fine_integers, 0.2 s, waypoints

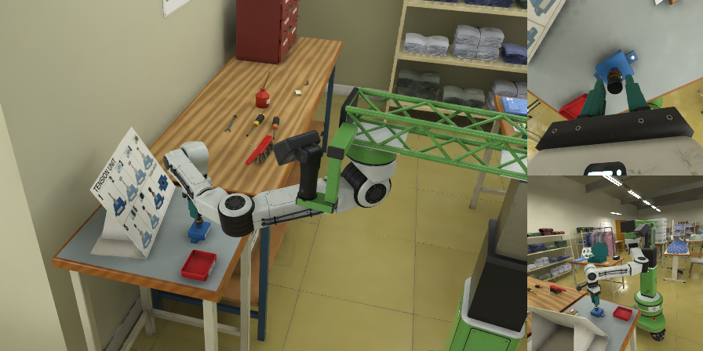R 873 0 97, 0 0 -100, -24 -97 0, 36. Base. Camera 154 1249 1171, 30 -78 -54, -93 -38 3
87311,-18,9746,31145,-3860,-35,3594,0,0,0

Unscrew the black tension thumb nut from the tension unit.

87314,-36,9802,31164,-3835,107,1295,37,0,0
